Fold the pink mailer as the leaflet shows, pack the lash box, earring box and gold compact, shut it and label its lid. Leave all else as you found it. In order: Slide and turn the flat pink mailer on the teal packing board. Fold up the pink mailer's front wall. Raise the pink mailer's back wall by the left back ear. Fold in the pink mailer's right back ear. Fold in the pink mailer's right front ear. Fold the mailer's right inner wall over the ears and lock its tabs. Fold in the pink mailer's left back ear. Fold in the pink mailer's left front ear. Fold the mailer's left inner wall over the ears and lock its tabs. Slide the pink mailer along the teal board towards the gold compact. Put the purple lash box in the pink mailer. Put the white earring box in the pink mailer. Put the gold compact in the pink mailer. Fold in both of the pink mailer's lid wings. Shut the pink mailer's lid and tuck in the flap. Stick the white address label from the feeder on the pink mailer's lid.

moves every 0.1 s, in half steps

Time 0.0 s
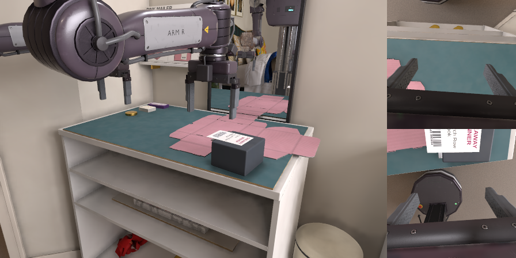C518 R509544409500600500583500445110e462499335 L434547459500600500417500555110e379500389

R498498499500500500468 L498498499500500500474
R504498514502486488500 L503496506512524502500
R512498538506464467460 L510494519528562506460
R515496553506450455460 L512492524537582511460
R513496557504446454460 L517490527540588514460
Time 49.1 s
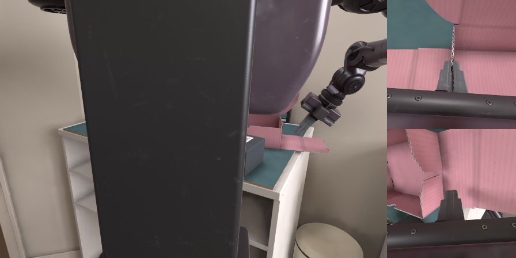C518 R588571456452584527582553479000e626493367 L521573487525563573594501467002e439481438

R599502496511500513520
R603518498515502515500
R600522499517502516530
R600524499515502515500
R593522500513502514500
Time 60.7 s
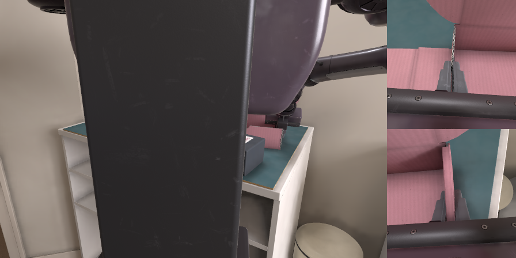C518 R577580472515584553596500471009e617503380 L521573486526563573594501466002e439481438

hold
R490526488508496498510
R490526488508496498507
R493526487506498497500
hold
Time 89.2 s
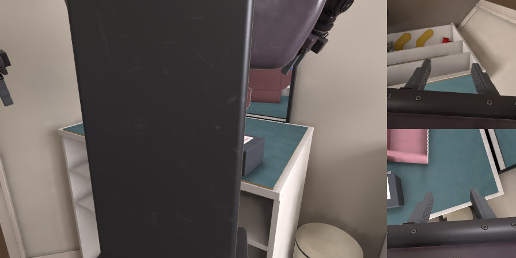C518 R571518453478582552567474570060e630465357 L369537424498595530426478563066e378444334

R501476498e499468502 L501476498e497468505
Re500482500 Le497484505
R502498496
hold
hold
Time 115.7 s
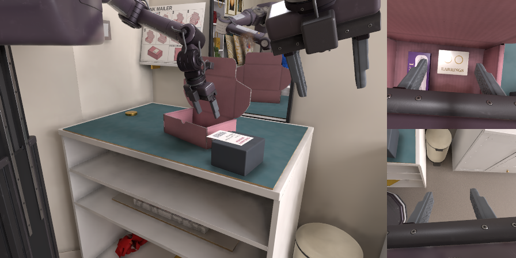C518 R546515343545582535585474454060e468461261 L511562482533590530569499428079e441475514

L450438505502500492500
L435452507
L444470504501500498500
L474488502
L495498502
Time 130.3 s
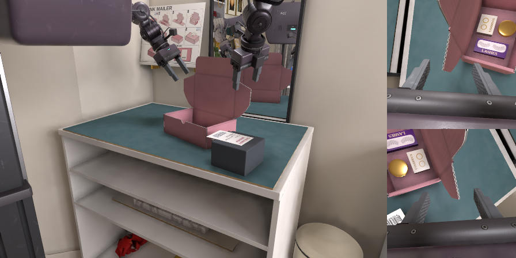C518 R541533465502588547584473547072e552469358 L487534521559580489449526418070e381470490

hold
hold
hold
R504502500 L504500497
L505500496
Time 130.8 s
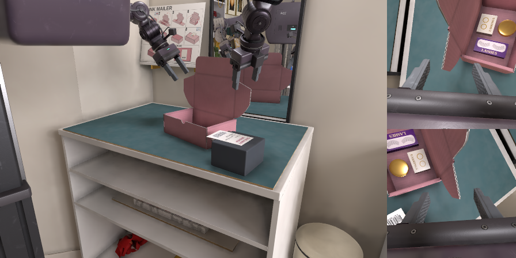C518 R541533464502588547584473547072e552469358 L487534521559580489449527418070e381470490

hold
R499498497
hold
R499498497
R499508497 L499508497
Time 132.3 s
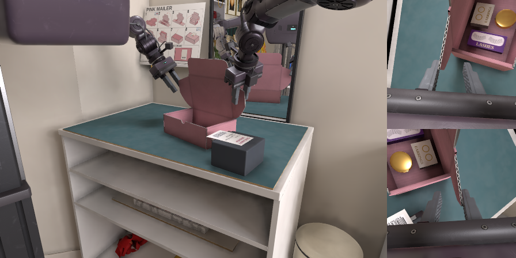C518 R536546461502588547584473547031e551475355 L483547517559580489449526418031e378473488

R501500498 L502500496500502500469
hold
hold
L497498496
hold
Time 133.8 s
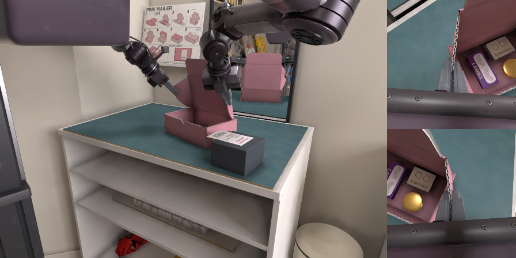C518 R526548460531582549592488462002e545488361 L482549506564571531532511406002e366473482

R475502509512552511500 L510500476490446490500
R477502513512552511500 L514500478490448490500
R479506509514546507500 L514502478493454487500
R480510503519532499500e465536511 L509508480502466483500
R481514497519518490500e491520491 L501514480510482481500
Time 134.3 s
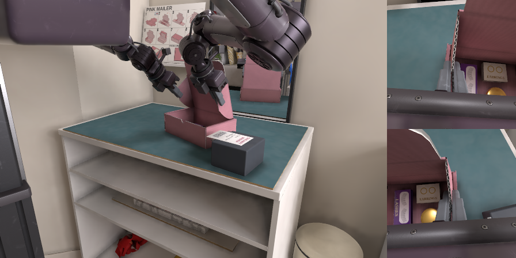C518 R521549464547578542566501425002e533500371 L485551501553566553571498430002e372482483

R482516491520506483500e517486489 L493516483515494481500
R484516487519500481500e533458502 L490516485518500483500
R487522486520496479500 L490520488521502482500
R489526487522496475500 L491524491525504479500
R490530485523496474500 L492526494527504478500
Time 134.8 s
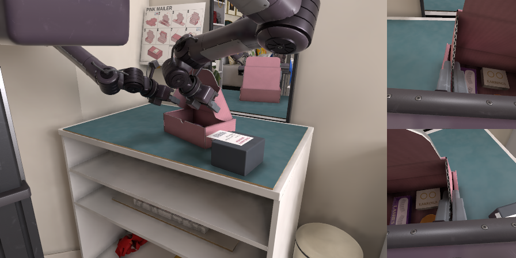C518 R518555461561558554565503424002e538490373 L483556498564544564572496431002e375491479

R491528486522494475500 L492526494526504480500
R497518489514496482500 L494514494518502487500
R499506493506498494500 L498504495
L502498496502500501500
hold
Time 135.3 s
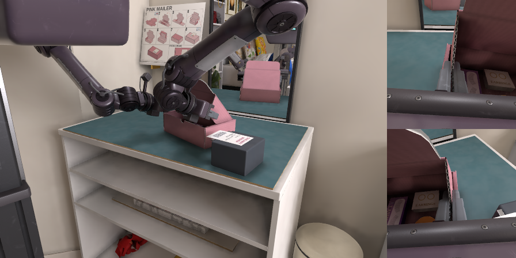C518 R517559460566544561567502426002e536482382 L482560497569528567570497429002e378499476

R499500497500500500518
L499500497
hold
hold
hold
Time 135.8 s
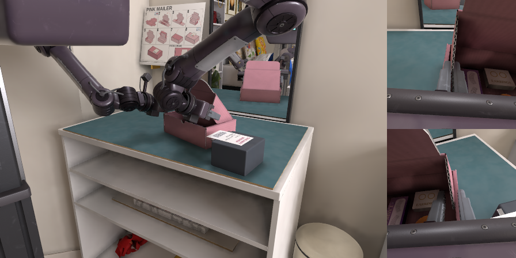C518 R517559460566544561567502426020e536483382 L481560497569529567570497429002e378498476

hold
R497496496500500500506
R478478477497496501500
R453452452492490498510
R455428449482474495500
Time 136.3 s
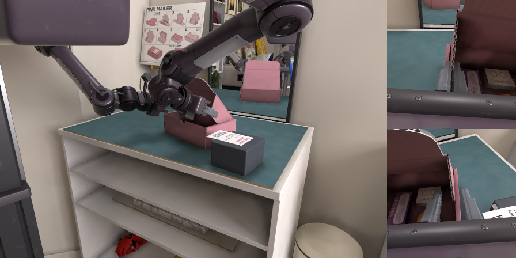C518 R511554455564545562570500428036e538485377 L482560497569529567570497429002e378498476

R471416457470456493507
R486416475464446492500
R495424488462444491504e538486428
R500436504462442491500
R503446515461442493503
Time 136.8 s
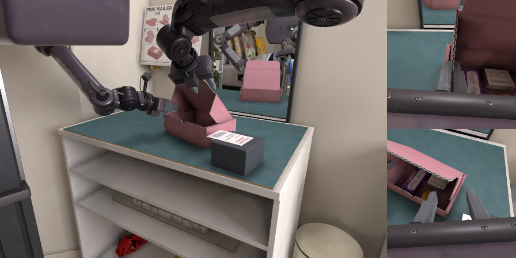C518 R507533450535564568594477474047e549479359 L482560497569528567570497429002e378498476

R507454529461444493500
R511462535462444491503
R511464540461444493500
R511464540461444493500
R502470547463442494500e475428568
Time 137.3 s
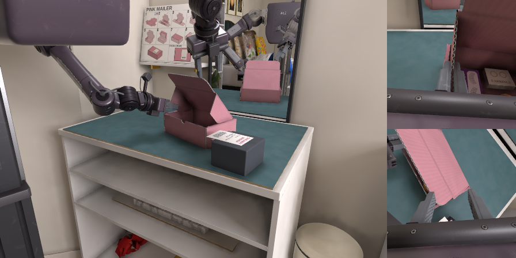C518 R511522460507586550588471537053e550464366 L482560497569528567570497429002e378498476

R493478555463444494500e455412589
R471494564475462496500e440434595 Le509502505
R448516568488482498503e433476589
R453534541e458510554
R472544501e486524518
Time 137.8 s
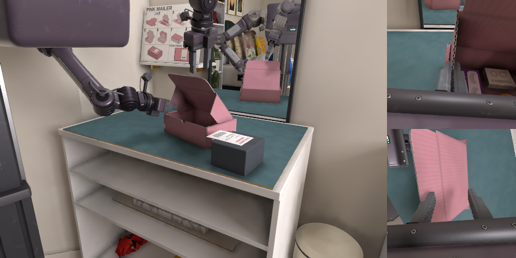C518 R502524477497595532572480567053e536452388 L481560497569528567570498429002e379498477

R482546479
R483544473503500499500
R482544479
R485552485
R492554494496500503500e496538503
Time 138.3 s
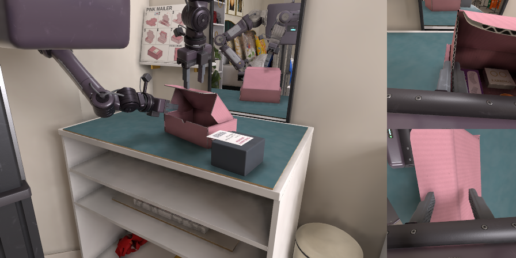C518 R498536472498594533572478566056e537458387 L482560497569527568571498429002e379499477

R498552499494500508500
R505548503502500501500
R510542503515500485500
R506526501513500484500
R502516496506500494500
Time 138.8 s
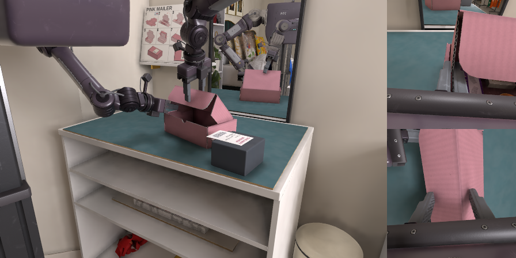C518 R499546474502593538570472565057e537464387 L482560497568528568571498429002e379499477

hold
hold
L499496497498500499518
hold
hold
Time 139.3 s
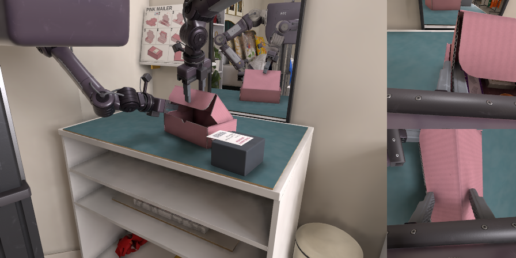C518 R499546474503592538570471565057e537464387 L482561497568528568571498429002e379499477

hold
hold
L500500496
L497498496499500502503
L473488490489504508500
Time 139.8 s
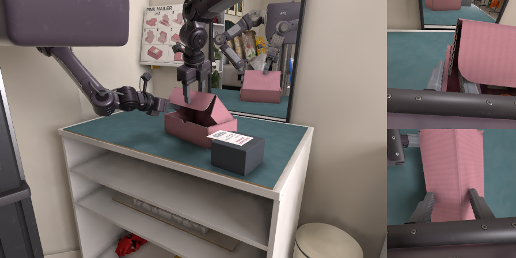C518 R499547474502592538570471565057e537465387 L481560497568528567571497429023e378498477

L445472484476508515500
L450468496468510517500
L471478516467510519500
L481482535467508519497
L482484543466508521495
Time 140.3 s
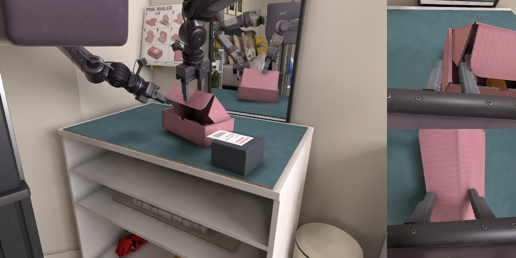C518 R498545475501592539570471565058e537464387 L473555498568555548564488424026e363474480

L491488547465506524500
L503492549465504527500
L511492551468504526500e537498524
L525494552466504525500e561510535
R504510488496502498497 L547500557465504527500e603526545
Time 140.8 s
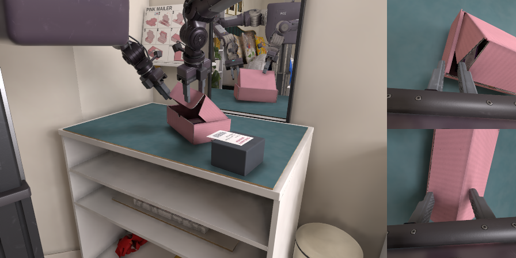C518 R499547474502592539570471565058e537465387 L475554510555581521562478424021e368469484

R501504494498500499500 L568506547464506529500
L572506536468506526500
L566508526473504522500e649500527
L561510521475504521500e653480511
L562512510482504517500e651482496
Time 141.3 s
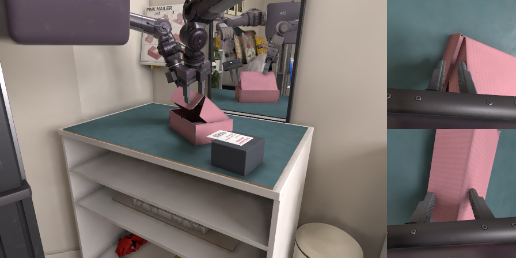C518 R499547474502592538570471565056e537465387 L494557521534594492564470429020e406471493

L568524491485502515500e648488477
R499498497500500500500 L571532477487502511500e649498459
L576540454494502506500
L570550433
L528544431
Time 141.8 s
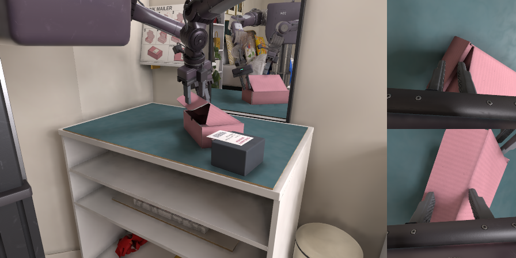C518 R499547474502593538570472565056e537465387 L513566513526595482565469430020e438472484

R499500497 L488524446
R504508505 L476522460
R511516508500498500500
R512522504505498496500
R507524499510498490500
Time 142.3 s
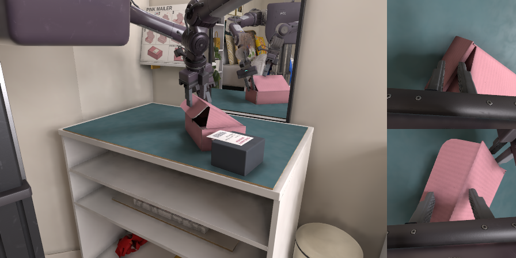C518 R501551475503592538569470566056e536466387 L513566508528594483565468431020e432473487

R500526496514500487500
R497526494515500485500
R498524492516500483500
R497522489517500482500
R496522486516500483500
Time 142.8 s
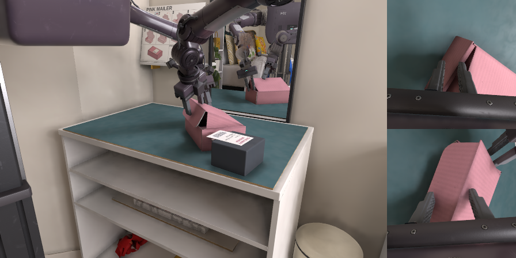C518 R499557475516584551564452560057e536470386 L513566508528595483565468431021e431473487

R496520486513500484512
R494516486507500490500
R490514485501500498525e493504505
R486516484
R484516483496500503500
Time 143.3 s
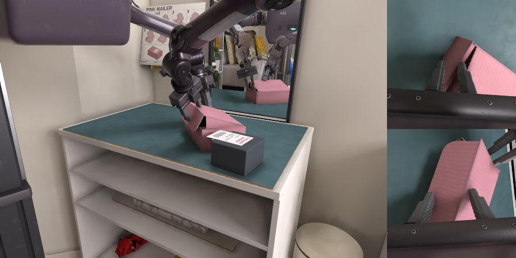C518 R497560472522579557560443556065e535472387 L513566508528595483565469431021e431473487

R487524482491500509500
R488532485485500515500
R489542483482498517500
R490550481482498517500
R493542483486500513500
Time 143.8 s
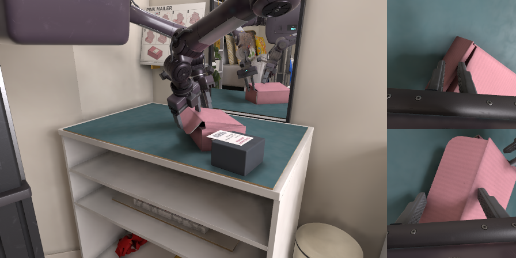C518 R495565470514585551565453560086e535475386 L513566508528595484565469431020e432473487

hold
R497526485489500508506
hold
hold
R499508488496500503500
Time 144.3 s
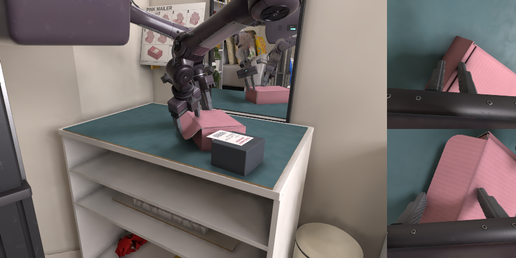C518 R494568470511587547566458562083e534476386 L513566508528595483565469431021e432473487

hold
hold
hold
R500490491 L485500490
R502474492e503484504 L482480495500502504505
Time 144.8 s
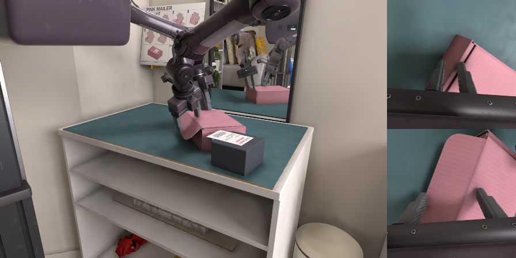C518 R494567469511588546566459563082e535476386 L512565507526595482565469430020e431472487

R505462498 L484468514
R505460498 L479468527500500500510
R507462499 L476472533
R506464501 L477476531
R505478498 L488484519
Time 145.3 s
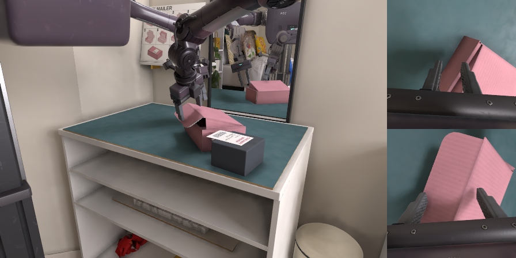C518 R496557469510588546566459563082e537471385 L507558515526595482565469430030e428468489

hold
hold
hold
hold
hold
R497500496 L496498495
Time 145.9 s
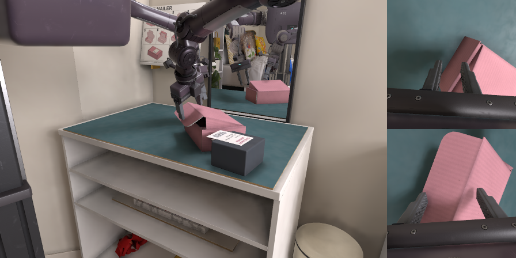C518 R496557469510588546566459563081e537470385 L507558515526595482565469430030e428468489

R496500495 L494498494
hold
hold
hold
R503494499500514500497 L481498497511508488500
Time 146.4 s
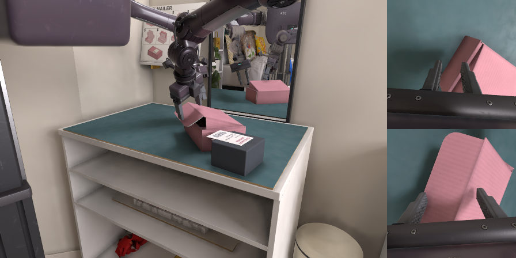C518 R496557469511588546567459562082e537471385 L506558515527595483564469429030e427468490

R505488498499528502500 L462494498523518474500
R503486499499532502500 L450488501529522466500
R502486501499536502500e476504524 L449486498531524462500
R505486498499538502490e473502526 L451488494533524459500
R510486498499540502500 L453488491533522459500
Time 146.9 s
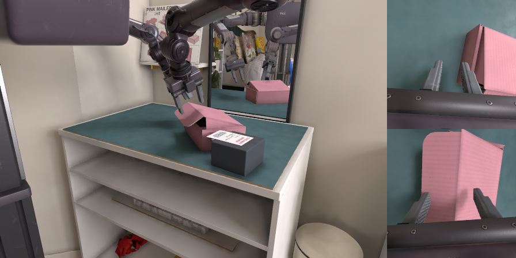C518 R497553470524589539585461536071e532472390 L492555515557582501536476410030e391468492

R510480498497532505493 L457490484533518459500
R510468498495518509500e492484511 L461494475535512455500
R510458498496508512495e508464502 L467498464532506452500
R512454499497502514500e514458496 L472500454531500451500
R515454501496500516497e515456492 L479504446531494451500
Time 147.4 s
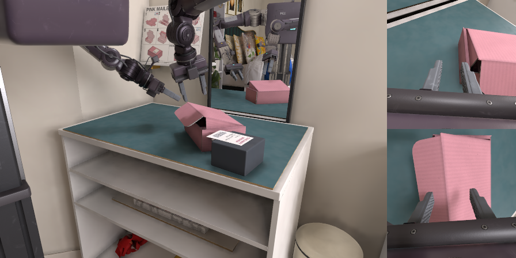C518 R500543470519593533592472526056e532466391 L483554507586548518523494403030e368470484

R519454503496500516500e514454491 L481506442529490450500
R522456505496500512500e513458493 L482506452522492459500
R525456504e505460496 L490502476510496481500
R519466503e501468498 L499500493
R507484499
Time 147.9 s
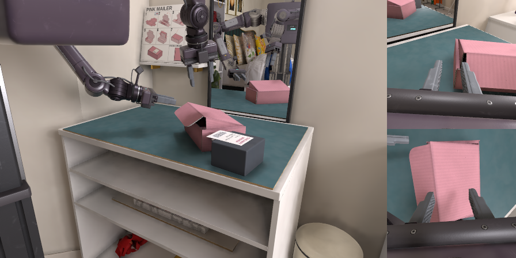C518 R505533472513594530594479527056e535455389 L480555499593525527528500404030e369478482

hold
hold
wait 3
R500498496 L501498498
L503498499501500498500
R502498496
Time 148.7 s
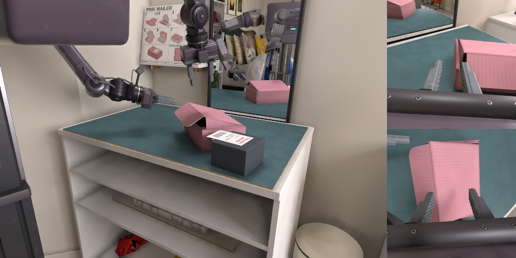C518 R505533472513594530594479527056e535454389 L480556500593524527528500404030e370479482

L500498496
hold
R499496497 L497502494500500500503
R499486497 L478522482499500502500
R499476497e498480499 L460544470498500504506
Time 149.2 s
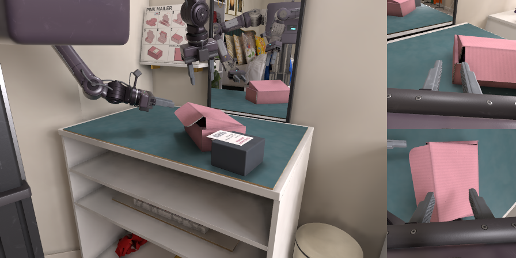C518 R506531472513594530594479527056e535454389 L477559497593525527528500404032e369480482

R500470496e495466502 L466554466500500504500
R500470496e495470502 L490554472500500504500
R499482497e497488501 L530540486
Re496494503 L561520501
R502502496 L554488506
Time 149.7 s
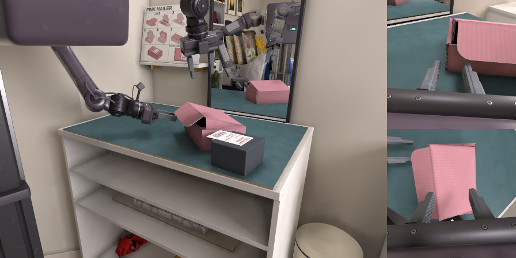C518 R506527472513594530594479527056e535448389 L482570494593527526527500404036e376488481

L527456505
L508440502
L504440497
L510440498
L517444502
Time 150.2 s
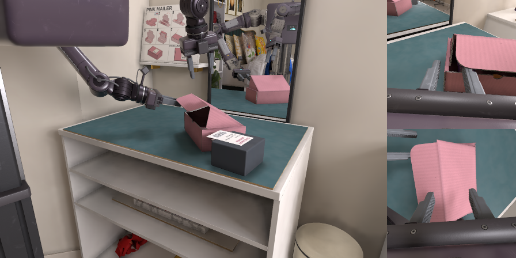C518 R505527472513594530594479527056e534448389 L486554495592528527528500404036e371481483

L522444505
L525446504
L525446504
L523456503
L513494500
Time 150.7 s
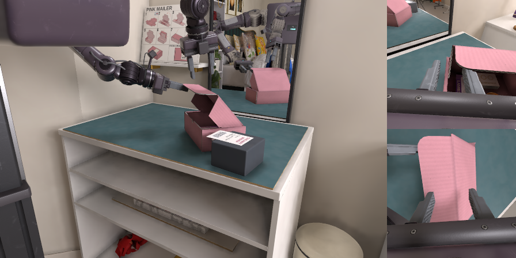C518 R505527472513594530594479527056e534448389 L492542497592527526528500404036e369475483

L501538498
L499558497
L504558497500500500496
L517550502e542532506
L535540507500500500492
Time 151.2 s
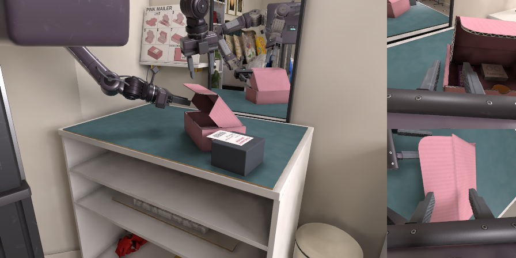C518 R505527472513594530594479527056e534448389 L495556497592528526527500404032e376483484

L548526512
L549518510
L531506505
hold
hold
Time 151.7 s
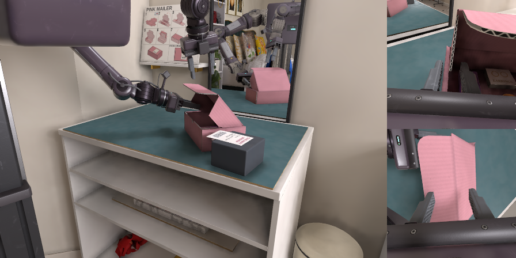C518 R506527472513594530594479527056e534448389 L503560500592528526527500404028e385488485

L496498498
L499498497502500501487
L501496498500500504500
L500494500498500508500
L500494500
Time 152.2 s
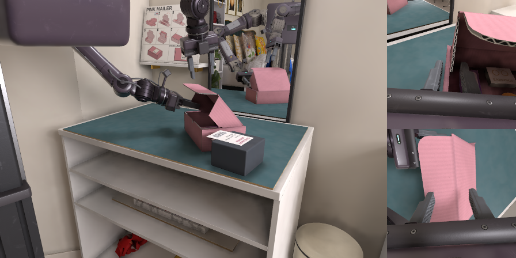C518 R506527472513594530594479527056e534448389 L503559500591531526527500404025e384487485

hold
hold
L499496497500500500485
hold
hold
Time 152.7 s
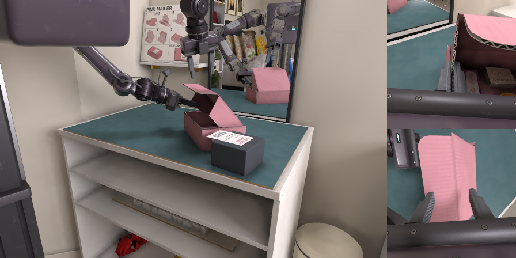C518 R505527472513594530594479527056e534448389 L503559500591532526527500404003e384486486

hold
R500498496500498500500 L497498496500498500500
R498502490500492500500 L484498496500490500500
R496506486502484501500 L471500496501482498500
R492506489502480501500 L464500495501480498500
R488506496500478500500 L464498495501480498500
